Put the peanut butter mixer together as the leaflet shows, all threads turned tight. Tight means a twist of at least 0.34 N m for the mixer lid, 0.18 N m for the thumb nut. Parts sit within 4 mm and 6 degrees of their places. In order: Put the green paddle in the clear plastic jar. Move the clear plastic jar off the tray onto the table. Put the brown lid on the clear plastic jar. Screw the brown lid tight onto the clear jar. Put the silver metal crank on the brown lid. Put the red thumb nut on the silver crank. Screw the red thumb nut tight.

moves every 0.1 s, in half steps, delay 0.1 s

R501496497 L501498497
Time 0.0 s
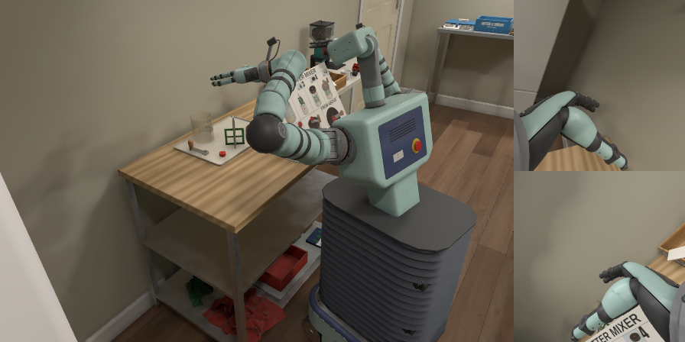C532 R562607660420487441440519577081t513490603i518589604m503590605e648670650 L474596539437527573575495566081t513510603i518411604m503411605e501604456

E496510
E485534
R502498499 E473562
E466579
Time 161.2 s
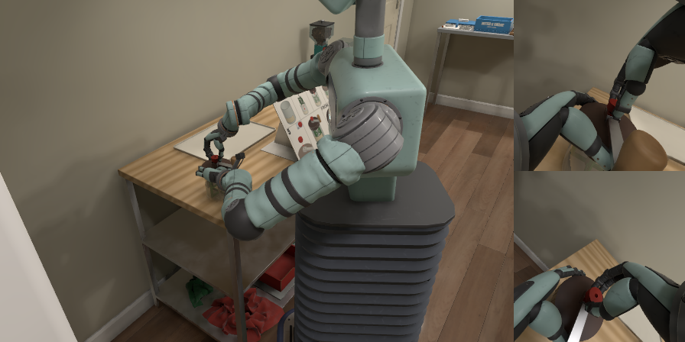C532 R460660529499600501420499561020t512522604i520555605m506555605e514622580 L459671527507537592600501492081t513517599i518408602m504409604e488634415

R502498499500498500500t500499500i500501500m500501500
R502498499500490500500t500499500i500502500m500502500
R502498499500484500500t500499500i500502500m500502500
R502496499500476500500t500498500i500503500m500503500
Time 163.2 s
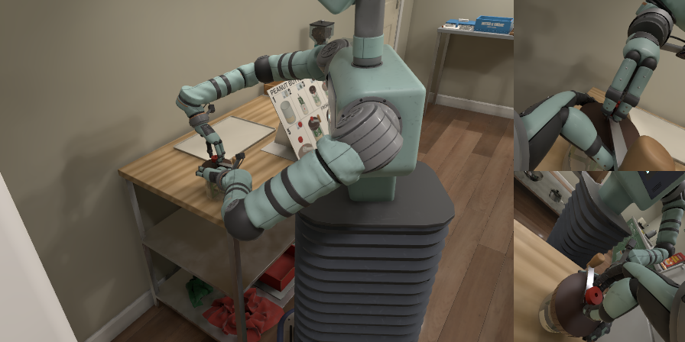C532 R459660528499600500570500429032t513517605i520561605m506562606e505605581 L459671527507537592600501492081t513517599i518408602m504409604e488634415

R503496498504384500500
R502496499504420500500
hold
R503496501503494501500
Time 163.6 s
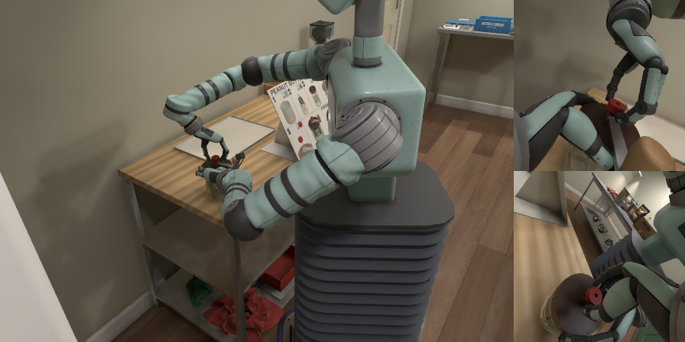C532 R459660528500600500599500489032t513517605i520561605m506562606e494603569 L459671527507537593600501492081t513517599i518408602m504409604e488634415

hold
hold
Rt500502500i500498500m500498500
Rt500506500i500495500m500494500
R502498499500502500500
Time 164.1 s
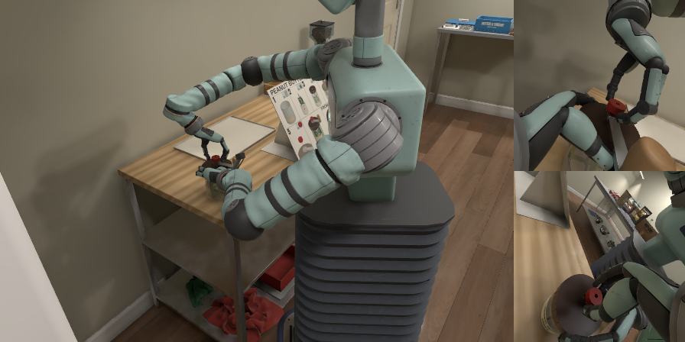C532 R460660529500600501599500489030t513518605i520560605m506561606e493602568 L459671527507537592600501492081t513517599i518408602m504409604e488634415

R502498499500506500500t500505500i500495500m500494500
R502498499500512500500t500502499i499499499m500498499
R502498499500520500500t501512496i499495498m499494497
R502498499500526500500t502522492i498490497m499489495
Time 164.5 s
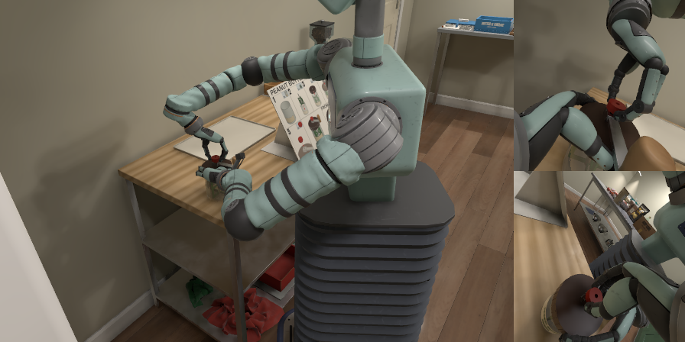C532 R460660529500600501598500483022t513522604i520556605m506557606e494603569 L459671527507537592600501492081t513517599i518408602m504409604e488634415

R502498499500534500500t503526490i498488496m499487494
R502496499500558500500t503526489i498487496m499486494
R502496499500584500500m500485494
R502498499499602503500t502525490m500486494
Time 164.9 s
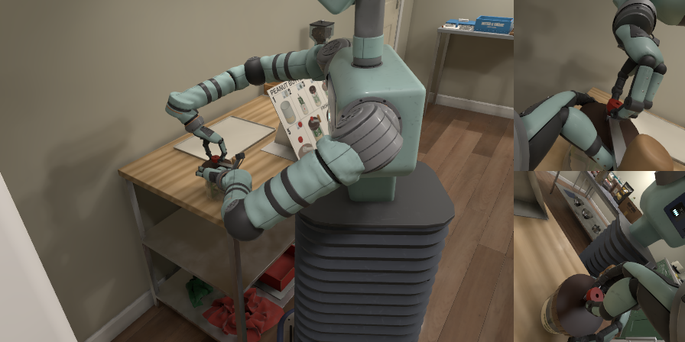C532 R460660529500600501586500448019t513525603i519555604m505556605e500604576 L459671527508537592600501492081t513517599i518408602m504409604e488634415

R502498499499612503500t502523492i499488497m500486495
R502498499498616501500t501522492i499489497m499487495
R500498500498616501500t501520493m499488496
R500498500498616501500t501518494i498492498m499490496
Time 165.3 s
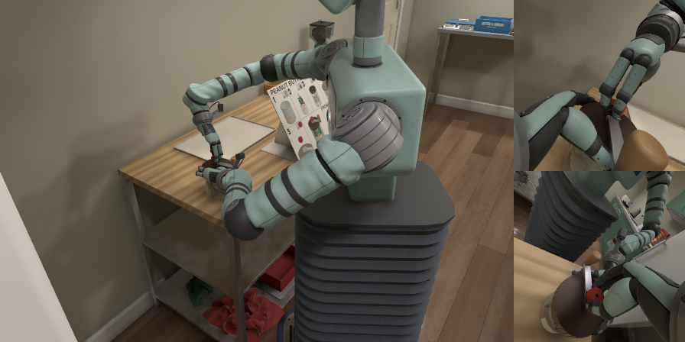C532 R460660529500600501518501402019t513524604i520555605m505556605e515605589 L459671527507537592600501492081t513517599i518408602m504409604e488634415

R500498500499616503500t501516495
R502498499501610502500t500515495i499493498
R503500498500604500500t500514496m500491497
R502500496498606501500t499515496e524536502
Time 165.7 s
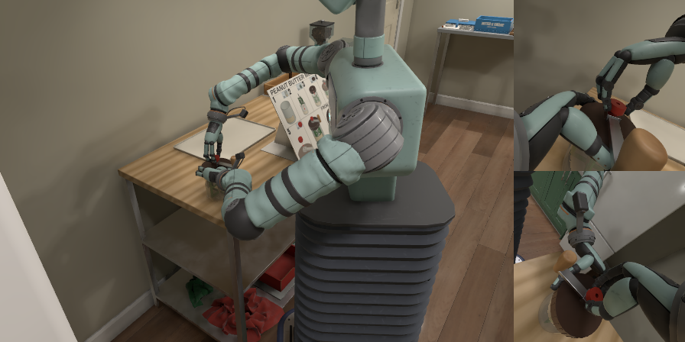C532 R460660529501600502438502421019t514524604i520555605m505556605e525600596 L459671527507537592600501492081t513517599i518408602m504409604e488634415

R501498497499612503500
R500498500501618502500
R500498500501620502500
R500498500501618502500
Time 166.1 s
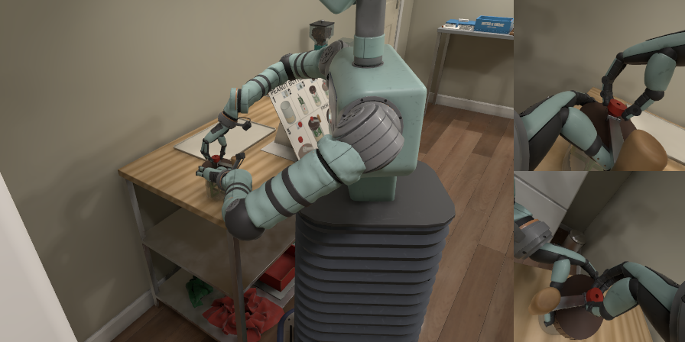C532 R460660529501600500400501495020t512523604i520555605m505556605e523613591 L459671527507537592600501492081t513517599i518408602m504409604e488634415

R500498500503616501500
R501496497504582502500
R501496497504534502500
Rt502515495i499495499m500492497
